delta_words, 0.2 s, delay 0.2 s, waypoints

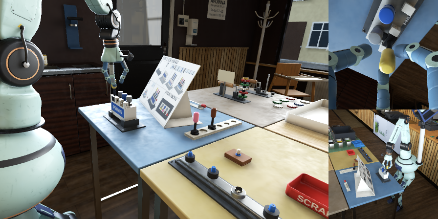R -205 201 919, 5 99 12, -83 11 -54, 35, tips 0 -26 146, 21 13 146, -23 13 146. Base. Camera 378, 1 33 94, 100 -4 0

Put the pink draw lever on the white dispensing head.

R up 2 tipaway 0 open 5t500499501i503501501m498501500 B499500500
